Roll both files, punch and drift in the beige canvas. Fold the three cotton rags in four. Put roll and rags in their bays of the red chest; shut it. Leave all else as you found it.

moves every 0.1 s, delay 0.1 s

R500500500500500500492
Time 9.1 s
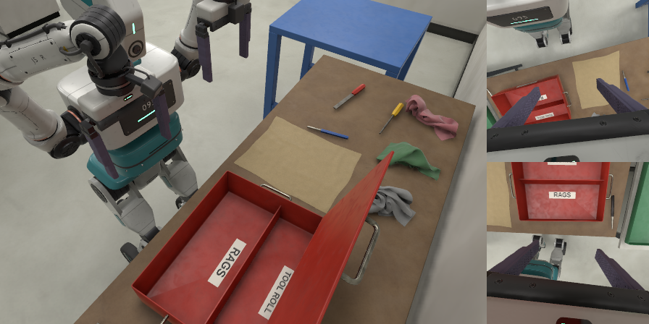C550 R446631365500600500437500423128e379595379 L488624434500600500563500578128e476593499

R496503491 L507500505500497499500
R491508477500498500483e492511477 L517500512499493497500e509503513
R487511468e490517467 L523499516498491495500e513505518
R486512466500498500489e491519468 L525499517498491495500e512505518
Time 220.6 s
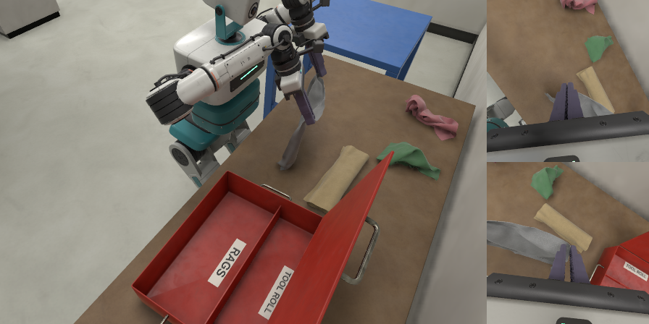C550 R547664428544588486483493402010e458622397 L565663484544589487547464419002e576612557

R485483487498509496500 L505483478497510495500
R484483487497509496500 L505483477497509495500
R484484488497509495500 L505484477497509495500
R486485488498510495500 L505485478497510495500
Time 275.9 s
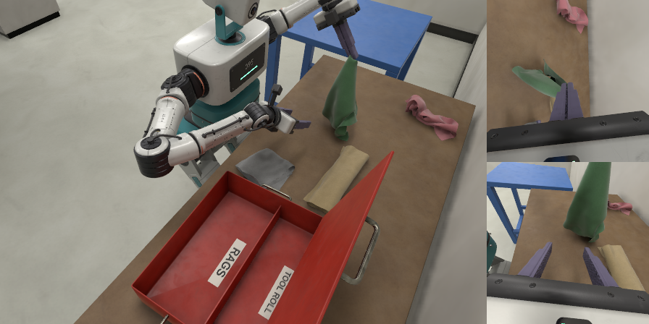C550 R548695465560556558570500428071e446653384 L588652490550577461566437459002e586631577

L482498510501507493500
L486498507500506494500
L492499504500504497500
hold
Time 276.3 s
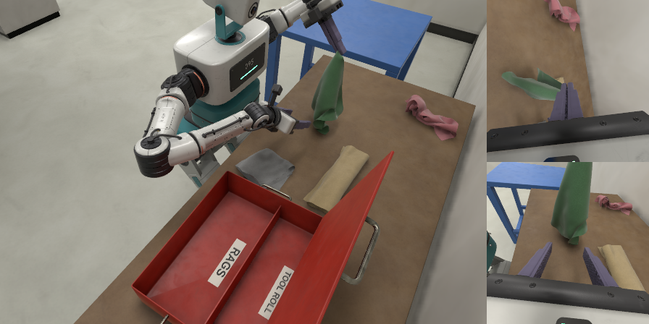C550 R548695465559556558570500428071e446653384 L580651495554572456554431453002e585630581

hold
hold
L500500500500500499500
hold
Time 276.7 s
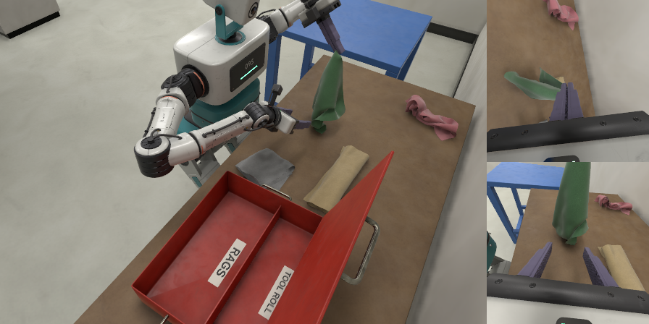C550 R548695465559556558570500428071e446653384 L579651495553572455553430452002e585630582

hold
hold
hold
hold
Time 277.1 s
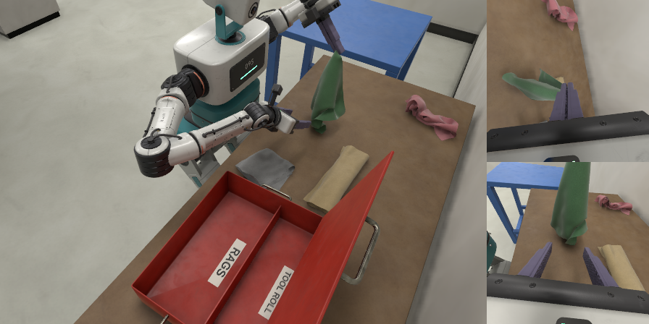C550 R548695465559556558570500428071e446653384 L579651495554571455553430452002e585630582

hold
hold
hold
hold
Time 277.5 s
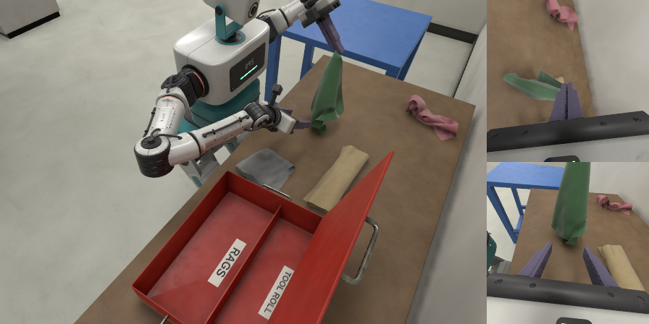C550 R548695465559556558570500428071e446653384 L579651495554571455553430452002e585630581

hold
hold
hold
hold
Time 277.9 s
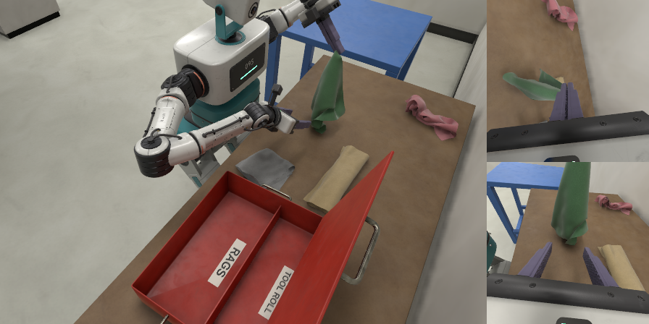C550 R548695465559556558570500428071e446653384 L579651495554571455553430452002e585630581

hold
hold
hold
hold
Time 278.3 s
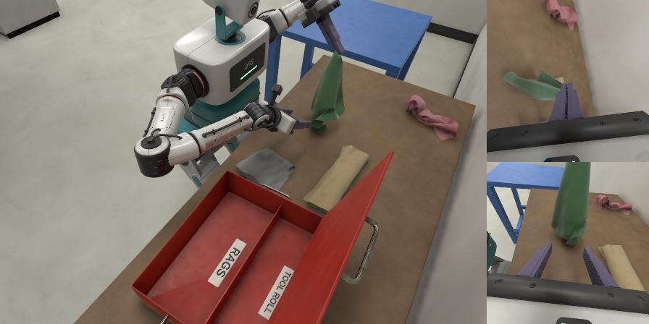C550 R548695465559556558570500428071e446653384 L579651495554571455553430452002e585630581

hold
hold
hold
hold
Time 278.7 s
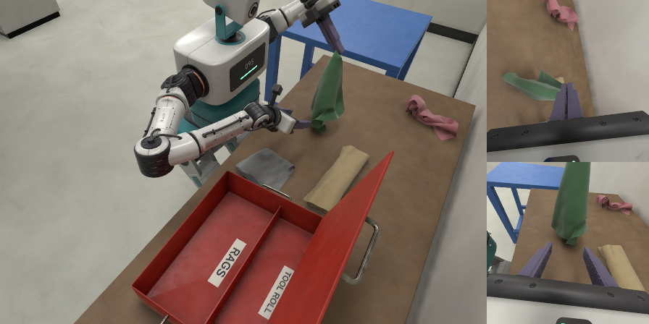C550 R548695465559556558570500428071e446653384 L579651495554571455553430452002e585630581

hold
hold
hold
hold
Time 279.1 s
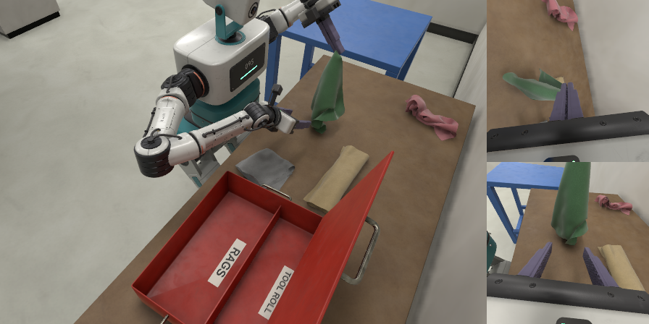C550 R548695465559556558570500428071e446653384 L579651495554571455553430452002e585630581

hold
hold
hold
hold
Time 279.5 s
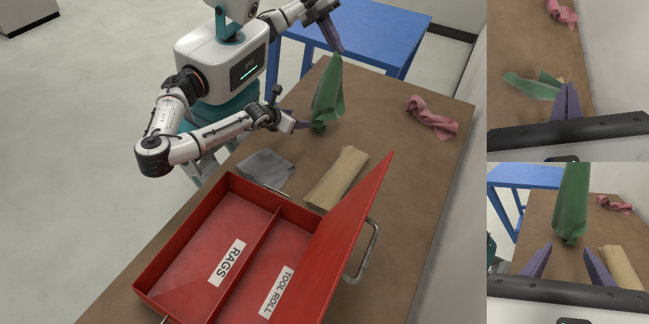C550 R548695465559556558570500428071e446653384 L579651495554571455553430452002e585630581

hold
hold
hold
hold
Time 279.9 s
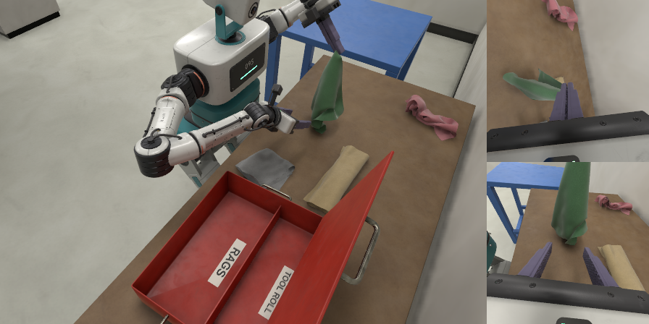C550 R548695465559556558570500428071e446653384 L579651495554571455553430452002e585630581

hold
hold
hold
hold
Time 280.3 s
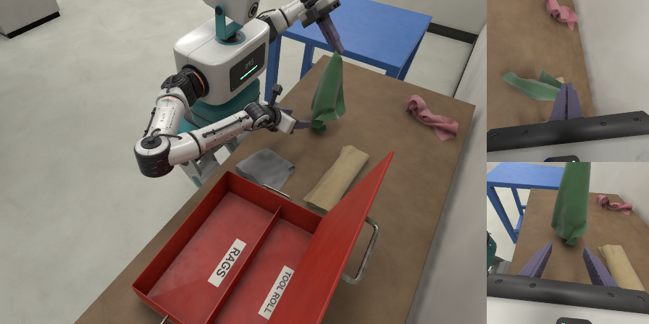C550 R548695465559556558570500428071e446653384 L579651495554571455553430452002e585630581

R499500500 L500500499500501500500
R497499497499501502500 L498498495500505500500
R495497493498503503500 L497496489500510500500
R493495491497503503500 L496494486500513500500
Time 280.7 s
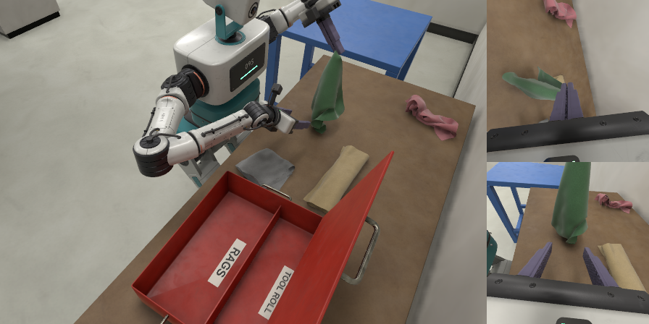C550 R547695464559557557569501427071e445653384 L578650494551571453550430449002e585631582

R491495490497503503500 L495494484499514500500
R490495489498503503500 L495494483499513500500
R489495489498503503500 L495494483500513500500
R490495489497503503500 L495495484500513499500
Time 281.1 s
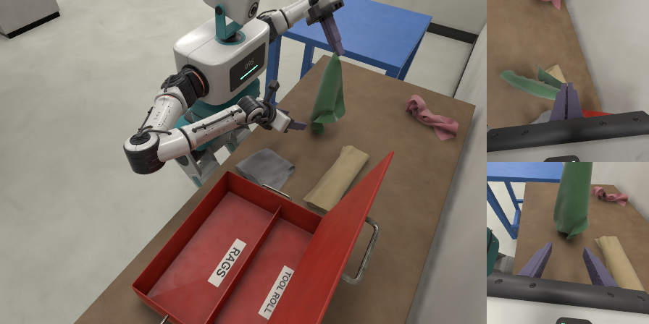C550 R543692459559562551565501424071e440651384 L576648487540572443539430440002e587633581

R491495490497503503500 L495497485500513499500
R492495491498502503500 L496500485499513500500e502506499
R493496491498503503500 L496503484500513500500
R495497493497503503500 L496506485500513500500
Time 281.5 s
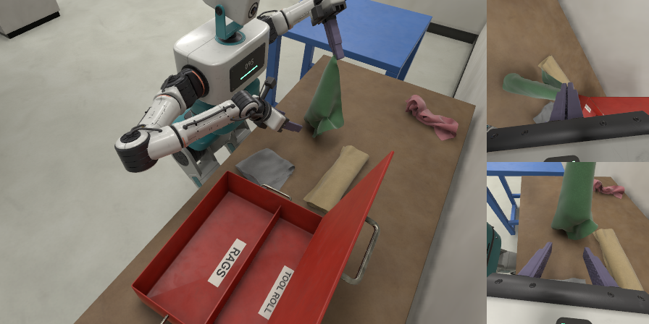C550 R539690455559566547562501421071e435651385 L574647480529571436526430434002e588635579

R497499496497503503500e500490502 L495509486499513500500
R499500498498504503500 L496510489499513500500
R501501499499506503500 L497511493500512500500
R503502500499506504500 L498515499502506502500
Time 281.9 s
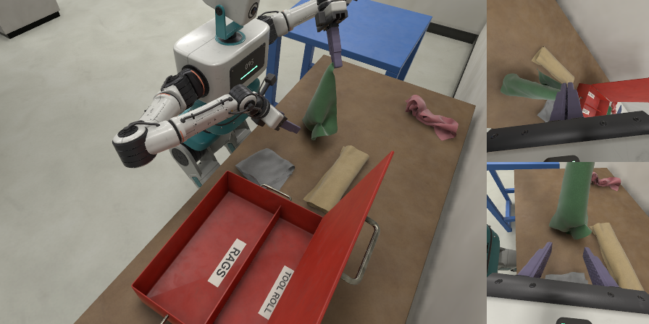C550 R538690453558571540557500418071e435647386 L573651474516571432512430430002e590640578

R505502501498506504500 L498518505505500503500
R507502502498506504500 L498522511506498503500
R507503503498506504500 L497525514506498503500
R509503503498506504500 L497526516506498503500
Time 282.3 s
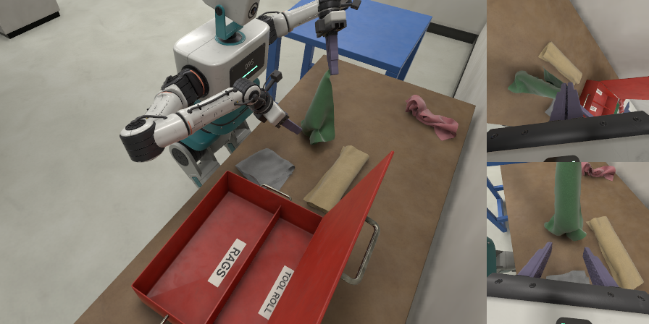C550 R540691454557575533549502413071e440643387 L572660477512576436514435425002e591644580

R510502503499507504500 L497527517506497503500e498506512
R510503503499507504500 L497528518507496504500e497504512
R510503504498506503500 L498528520508495505500
R511503504498506503500 L499529523509493505500
